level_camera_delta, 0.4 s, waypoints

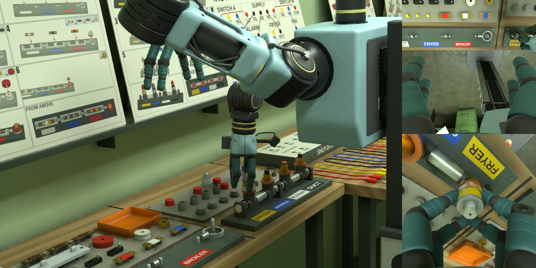R 74 513 1607, -8 100 -1, 5 0 -100, 24, tips 19 -19 130, 19 21 131, -19 5 126, -19 -5 126. L -67 208 1403, 0 100 0, 60 0 80, 112, tips 19 66 131, 19 -66 131, -19 -66 131, -19 66 131. Base. Camera 597, -1 23 97, 100 5 0

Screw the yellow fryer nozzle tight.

R506499514500610500485t500523489i500461479m500480488r500520488 L500500500 B500500500
